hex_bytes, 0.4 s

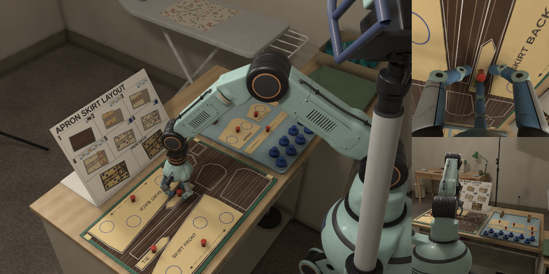R -86 1094 949, 1 100 0, -63 0 77, 37, tips 0 -27 147, 23 13 147, -23 13 146. Base. Camera 1126, 0 67 74, 100 0 0

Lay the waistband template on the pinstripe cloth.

7168116207FD803854A9B80080F8007E97F18018177F7801800800800
